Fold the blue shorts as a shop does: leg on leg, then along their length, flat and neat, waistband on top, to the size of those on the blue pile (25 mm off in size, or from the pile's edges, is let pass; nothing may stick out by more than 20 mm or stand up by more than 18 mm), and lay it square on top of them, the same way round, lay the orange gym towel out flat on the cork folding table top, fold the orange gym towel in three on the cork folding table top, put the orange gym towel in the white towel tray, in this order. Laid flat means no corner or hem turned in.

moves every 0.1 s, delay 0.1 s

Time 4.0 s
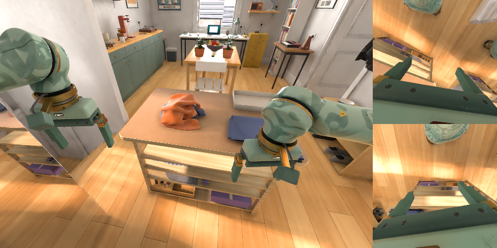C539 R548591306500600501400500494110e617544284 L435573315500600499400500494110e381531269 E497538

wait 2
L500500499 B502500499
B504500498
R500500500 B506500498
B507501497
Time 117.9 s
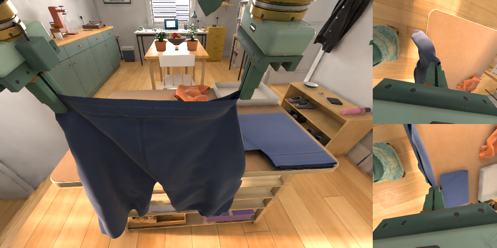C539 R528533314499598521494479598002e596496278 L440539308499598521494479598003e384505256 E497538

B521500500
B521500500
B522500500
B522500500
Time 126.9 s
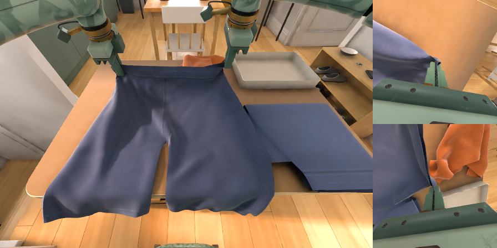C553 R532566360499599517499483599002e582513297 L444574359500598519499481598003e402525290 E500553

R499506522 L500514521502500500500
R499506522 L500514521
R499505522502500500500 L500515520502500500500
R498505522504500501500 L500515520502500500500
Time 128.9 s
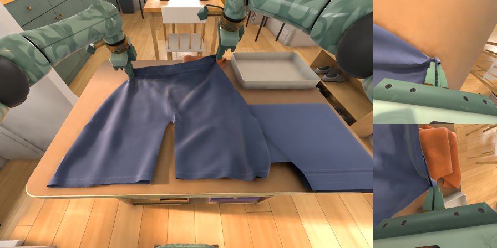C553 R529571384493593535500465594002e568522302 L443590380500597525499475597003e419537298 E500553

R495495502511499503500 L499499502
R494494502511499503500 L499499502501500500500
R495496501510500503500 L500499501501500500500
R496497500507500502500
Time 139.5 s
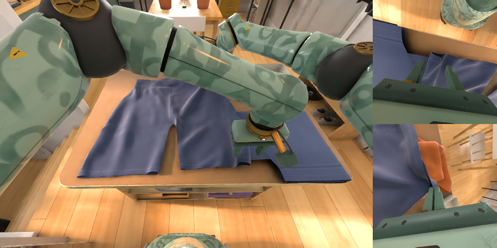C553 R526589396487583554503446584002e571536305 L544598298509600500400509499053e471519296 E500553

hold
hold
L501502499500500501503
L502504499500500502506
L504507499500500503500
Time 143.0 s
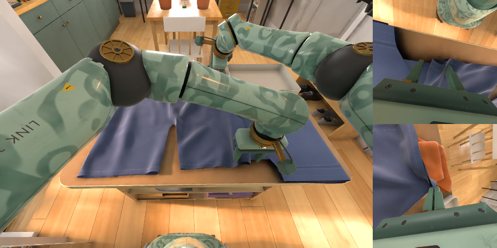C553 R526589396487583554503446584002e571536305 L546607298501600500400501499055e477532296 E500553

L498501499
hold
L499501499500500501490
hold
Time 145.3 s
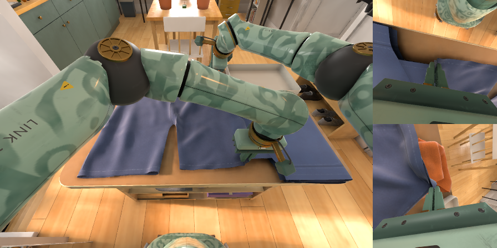C553 R526589396488583554503446584002e571536305 L545607298500600500400500499004e476531296 E500553

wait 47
R499497500501500500500 L498495499
R498495501502500500500 L496489498
R496492501503500501500 L493482497
R493490501504500502500 L491476496
R492489502505500502500 L488474496
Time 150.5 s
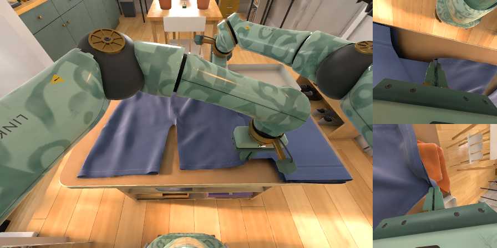C553 R525588396487582556503444583002e572536305 L544603297500600500400500499004e474528296 E500553

R492489502505499501500 L486474496
R493490502504499502500 L485475496
R492491502504500502500 L484477496
R491492501504500502500 L482479496
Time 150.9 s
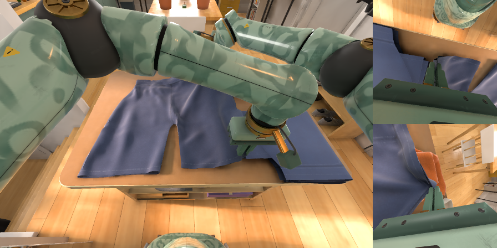C553 R521583397484578561504439579002e572535305 L538592295501600500400501499004e468519297 E500553

R490492501503499502500 L480480496
R491493501503499503500 L479480496
R491494501503499503500 L477481497
R490494501503500502500 L475482497
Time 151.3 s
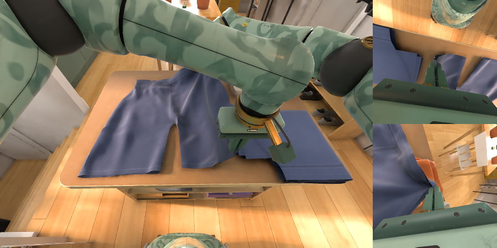C553 R517580398481574564506435576002e572534305 L530583294501600500400501499004e459511298 E500553

R489494501503500502500 L474483496e476489500
R489494501503499503500 L473483497500500501500e474491500
R490495501503499503500 L472485497e472489498
R489494501503499503500 L472487497e473490497
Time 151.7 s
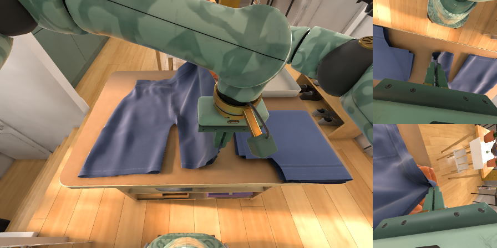C553 R513578398478571567507433574002e571534305 L518575293501600500400501499004e448506298 E500553

R488494500503499503500 L472488497
R489494501503500502500 L472489497
R489495501502500502500 L472492497500500502500
R488494501502499503500 L472493498501500503500
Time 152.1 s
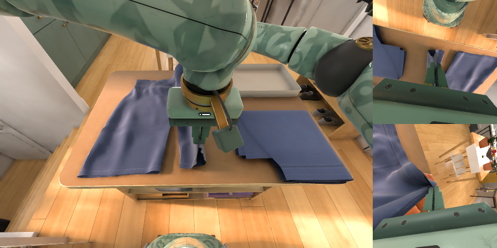C553 R508576398475567569509430571002e569535305 L506570291501600500400501499004e435502296 E500553

R488494500503499503500 L471493498501500503500
R488494500 L471493498501500503500
R487494501502499502500 L470494498502500504500
R487494501502499503500 L470495498502500504500
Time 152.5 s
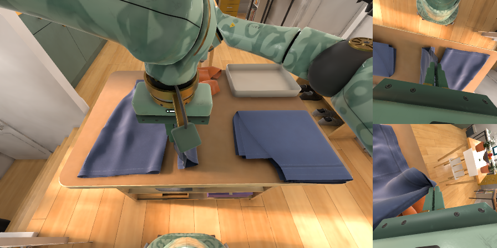C553 R503573399472565571511429569002e566535305 L493567291497600502400497499004e424499292 E500553

R488495501502500503500 L470495498501500503500
R487495501502500503500 L470495498501500503500e475499490
R486495501503499503500 L469496498502500504500e477500490
R487495500 L471497498501500504500
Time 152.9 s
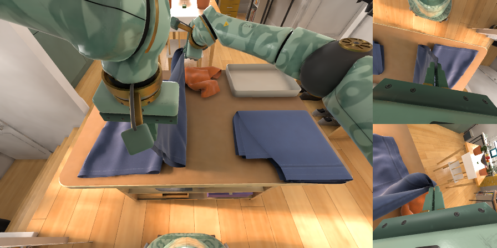C553 R497572399468562572513428568002e563535305 L480565290493600505400493499004e413497288 E500553

R490496500502500502500 L475498498501500503500
R492496501 L482499498501500502500
R495498501501500501500 L489499498
L494499499
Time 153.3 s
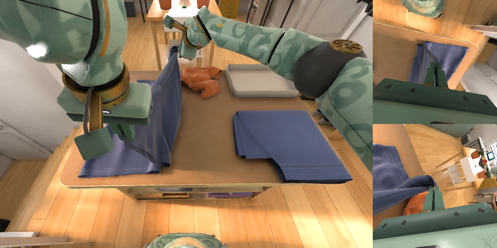C553 R492570399466559573515427566003e560536305 L470564289489599507401489499004e405497283 E500553

L498500499500499501500
hold
hold
hold
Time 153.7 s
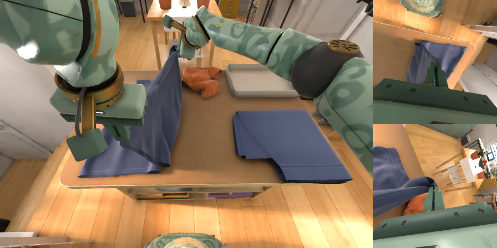C553 R491570399465559573515427566003e560536305 L468564289488599507401488498004e403497282 E500553

hold
L501499499
R503499500 B500500501
R505499500 L502499500500501500500 B501499503
R507499500501501500500 L503500500500502500500 B501499505
R510500500501502500500 L504500500 B501499507
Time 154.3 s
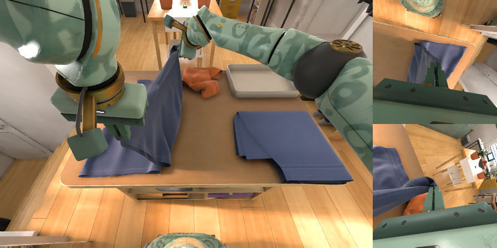C553 R493570399465559573515426566003e561536305 L468564290488599508401488499004e404497283 E500553

R512500499500502500500 L504499499499501500500 B501499508
R513499498500503500500 L505499499500502500500 B502498510
R516500498500503500500 L506500499500503501500 B502498512
R518500499500503500500 L507500500500503501500 B502498514
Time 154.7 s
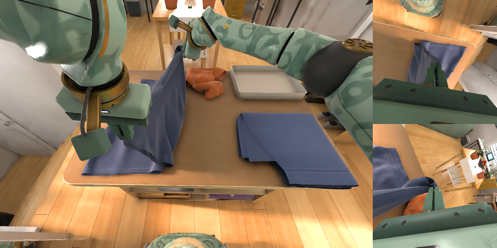C553 R497570398467558574517426565003e565535305 L470564290488599508401488502004e405497284 E500553

R519499498500503500500 L508499500500503500500 B503497515
R521499497501504499500 L508499499499503500500 B503497517
R524500497501504499500 L509500499499504500500 B503497518
R524500495500504500500 L509500499500504500500 B503497519
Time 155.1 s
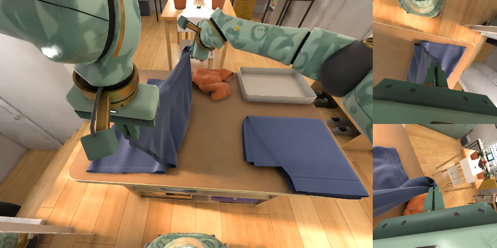C553 R505570397471558576520426564003e573535304 L473564290488599508401488507004e409497285 E500553

R525499495500505500500 L510499499500504500500 B504496520
R526499495500505500500 L510499499500504500500 B504496521
R527500494500505500500 L511500500500504500500 B504496522
R528500493500505500500 L511500499500505500500 B504496523
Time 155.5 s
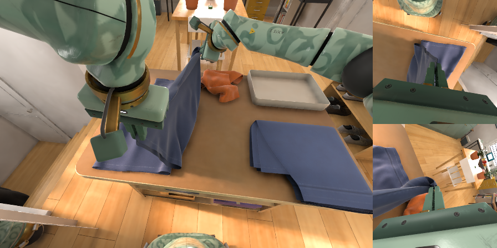C553 R516570395476558577524426563003e582534302 L477564290489599509402488513004e412497287 E500553

R529500493500505499500 L511499498500505500500 B504496523
R529500492500505499500 L511499498500505500500 B504496523
R529500491500506500500 L511500498499505499500 B504496524
R529500491500506500500 L511500497499505500500 B504496524
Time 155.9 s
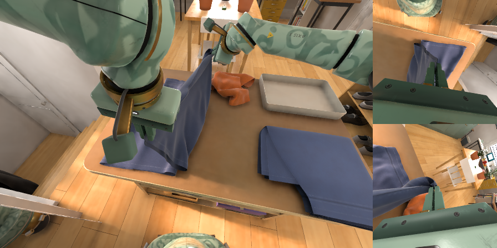C553 R528570392481559579528426561003e591533299 L481564290489599510403488520004e417497289 E500553

R528499490500505500500 L511500497500505500500 B504496524
R529499490500505500500 L512499498500504500500 B504496524
R528500489500505499500 L511499498500504500500e509503505 B504496524
R527500489500505499500 L510500497500505500500 B504496523
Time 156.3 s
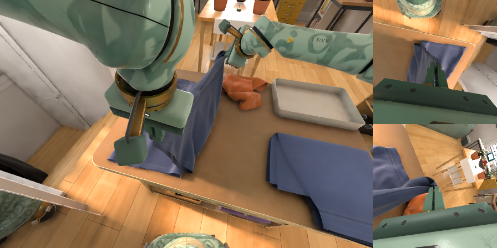C553 R540570388487559580533427559003e600533295 L486564290490599510404488527004e421497291 E500553

R526500489500506500500 L510500497500505500500 B504496522
R525499489500505500500 L511499497500504500500 B504496522
R524500489500505500500 L510499496500504500500 B503496521
R522500489500505499500 L509500497500504500500 B503497520
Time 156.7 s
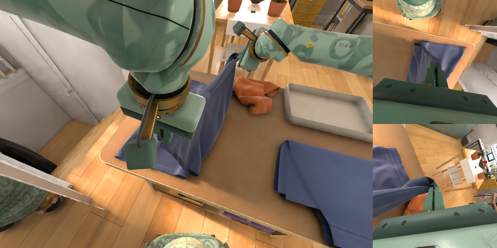C553 R550570383492559581537427557003e608532290 L490564289491599511406488533004e425498292 E500553

R521500489500504499500 L508500497500504500500 B503497519
R520500491500504500500 L507500497499504500500 B503497517
R519499491500504500500 L508499497499503500500 B503497516
R516499491500503500500 L507499497500503500500 B503497514
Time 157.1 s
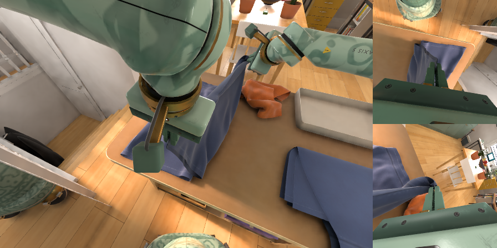C553 R559570379497559581540427555003e614532285 L493564288491599511408488538004e428498293 E500553

R514499492501503500500e509497491 L506500497500503500500 B502498513
R513500493501503500500 L505500497500502500500 B502498512
R511499493500503499500 L504499497500502500500 B502498510
R510500495 L504499498 B501499508
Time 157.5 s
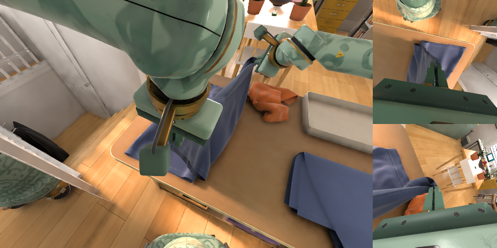C553 R565570376500558581542426553003e618531282 L496564287492599512410488542004e430498294 E500553

R508500496500502500500 L503500498500501500500 B501499506
R505499497 L502500497 B501499504
R503500498
R502500499
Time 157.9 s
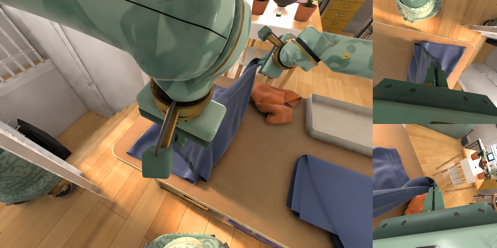C553 R567570375501559581543427552003e619531281 L497564287492599512411488543004e431498294 E500553

hold
hold
hold
R500499499500500500500
L500499499
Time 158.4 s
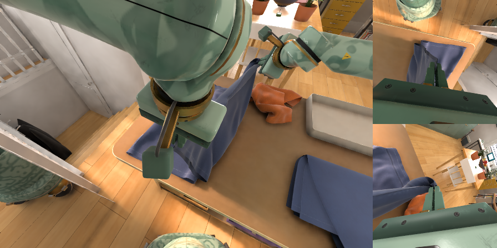C553 R567570374501559581543427552003e619531281 L497564287492599512411488543004e431498293 E500553

hold
hold
L500500499
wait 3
R496500503500500500500 L496501501
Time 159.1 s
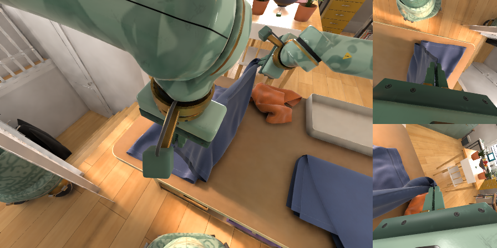C553 R567570374501559581543427553002e619531280 L497564287492599512411488543004e431498294 E500553

R491501508500499501500 L492503503
R485503513499498501500 L486506506
R481505515499498501500 L482508508
R478507517499497501500 L480510509
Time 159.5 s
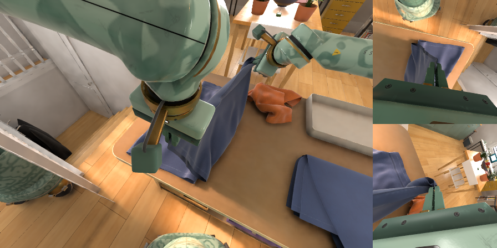C553 R562571378499560580543428555003e616532284 L492566289492599512410488543004e428500294 E500553

R478508518499497501500 L479512509499500501500
R478509518499497501490 L479513509
R479510517499497502500 L480514509
R479510515499497502500 L480514508500499501500
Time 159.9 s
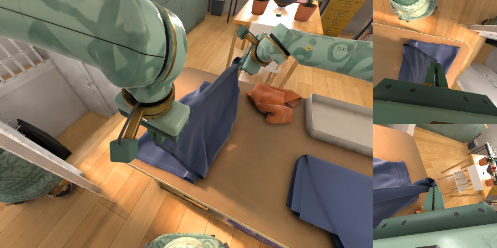C553 R552575386494562578542430559002e608534291 L484572293492599511411488543004e419505294 E500553

R480511514499497501500 L481515508
R481511513499498501500 L481516508499500501500e482518499
R481513512499498502500 L482516507e484519499
R482514511499497501500 L482517507499500501500e483518498
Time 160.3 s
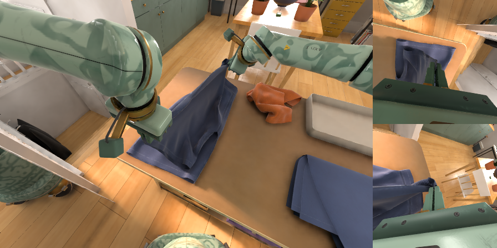C553 R543580391489564576541433563002e600537296 L476579297491599510410487543004e411512294 E500553

R483514510498498500500 L483518507499500500500
R483516509498498499500 L483519506499500500500
R484518509499498499500 L483520506499500500500
R485520509499498499500 L485522506498500500500
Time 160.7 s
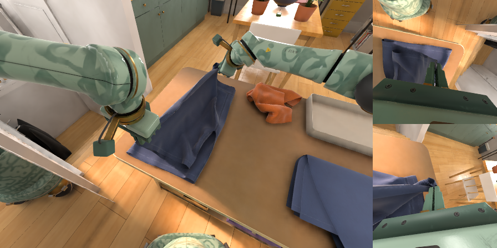C553 R535587395485567573538436566002e591541300 L469587300491599509411488543004e403520292 E500553

R485521508499498499500 L485523506
R485522508498498499500 L485524506499500499500
R486523507 L486524506499499499500
R488522506499498500500 L487523505
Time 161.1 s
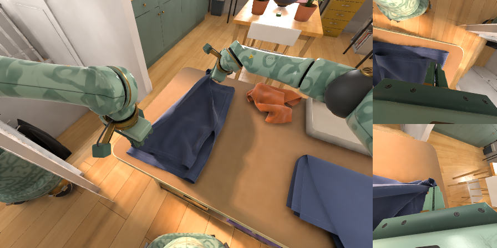C553 R528597399484569570535438570002e581546302 L462597303493599507410490543004e397529290 E500553

R490520505499498500500 L489521504499500500500
R493515503 L492516502
R496509502500500499500 L495510501499500500500
R498504501 L497504500
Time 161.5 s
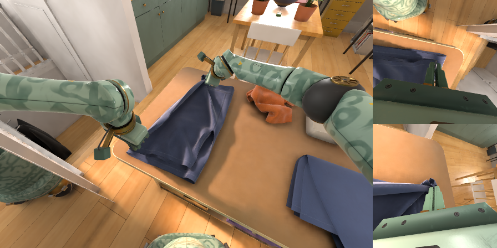C553 R524605400482571569534439572002e573551303 L458606305493600506410491543004e393536288 E500553

R500501501500500500500 L499501500
hold
hold
R504495498 L502495498
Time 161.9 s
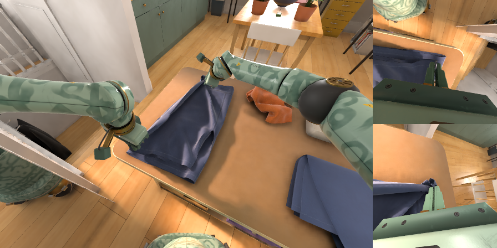C553 R524606401482571568533439572002e572552303 L458606305493600505410491543004e393536287 E500553

R507491496 L504489496
R512486494500502500500 L508483495501500501500
R515483491 L511479494
R517480490500502500500 L513476492501500501500
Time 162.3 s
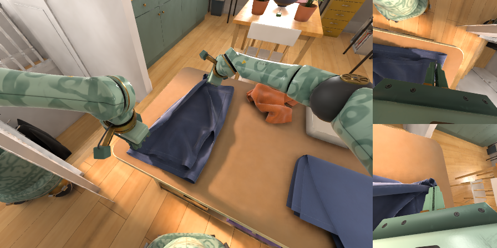C553 R527602399483571569535439571002e577549303 L461601304492600506410490543004e394533288 E500553

R518480490500502500500 L514475492
R518481489500503500500 L515476492501500501500e514483507
R519483489500503499500 L515477491
R519484489500502499500 L516479491501500501500
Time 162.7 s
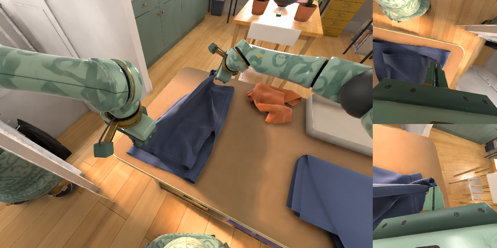C553 R535594394485571569537439570002e587544301 L467591301491599508410489543004e400525291 E500553

R519485489500502500500 L516480490501500501500
R519487489500503500500e518488492 L517481490
R519489489 L518482490501500500500
R519491488499503499500 L519484490
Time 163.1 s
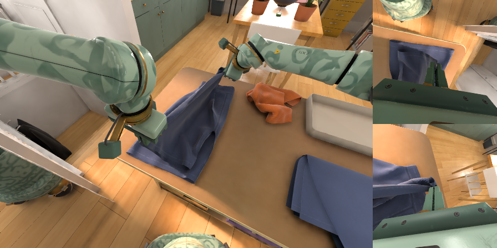C553 R542588390488571570539439569002e596540298 L474582298490599510410487543004e408517294 E500553

R519493488499503498500 L519485489
R519493488499503498500 L520485489
R520492488499503498500 L521485488500500499500
R521493487499503498500 L522486488
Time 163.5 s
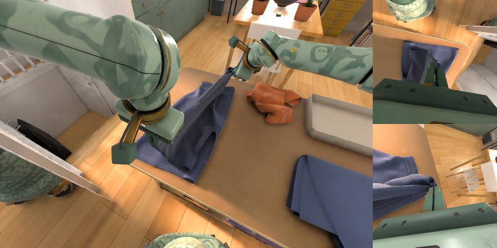C553 R551585385492572569540439568002e603537294 L483576293491599510410487542004e417509295 E500553

R520494487498503498500 L522487488
R520495488498504498500 L523487487e524490501
R520496488 L523488486501500499500
R519496488499503499500 L522491487
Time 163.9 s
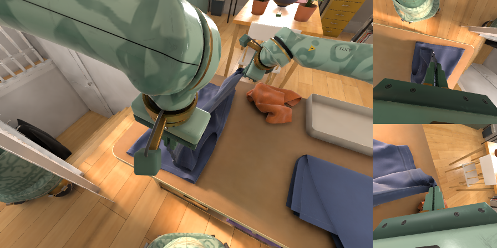C553 R559583380497573568542439568002e609534290 L493570288491599511410487542004e427503295 E500553

R516496489499503498500 L520492488
R512498492 L515494492
R508500495499501499500 L509497495
R504500497 L504498497
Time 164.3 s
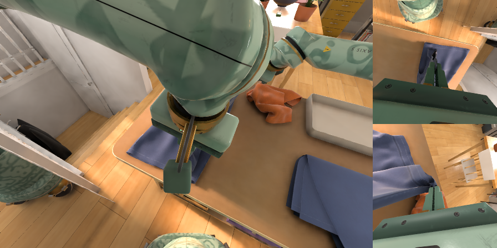C553 R566582376500574567543439567002e614533286 L501567284491599511410487542004e437499295 E500553

R501499498500501500500
hold
hold
hold
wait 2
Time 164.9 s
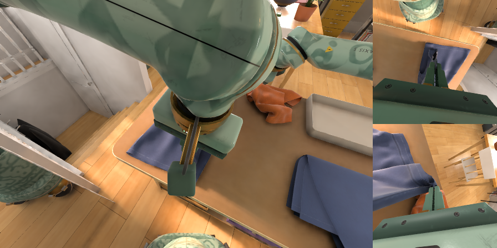C553 R566582376501575567543440567002e614533286 L502567284492599511410488542004e438498294 E500553

R504500497499500500500 L504500498
R510502494497500500500 L510501495499500499500
R517503490495500499500 L517502493
R522504488493500499500 L521503491498500499500
R525505486491501499500 L524503490498500498500
